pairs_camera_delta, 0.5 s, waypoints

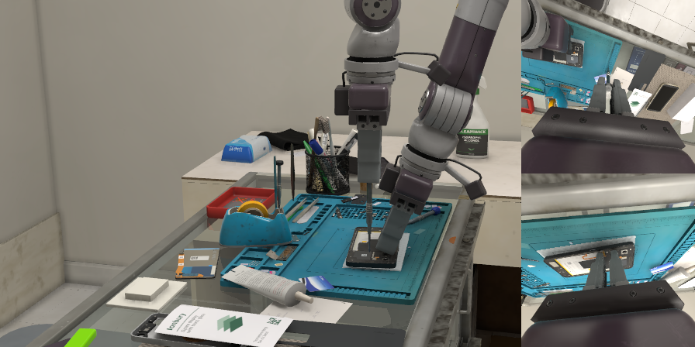R 194 105 1324, -33 89 32, -20 26 -94, 12. L 146 -3 1165, 2 96 27, -19 27 -95, 14. Base. Camera 486, -3 -96 -26

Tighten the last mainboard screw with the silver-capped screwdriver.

R: position x=+0 y=-4 z=-1 rotation rx=+0.0 ry=+0.0 rz=+0.1 | L: position x=+0 y=+0 z=+0 grip=-14 | base forward=+0 left=+0 turn_left=+0.0
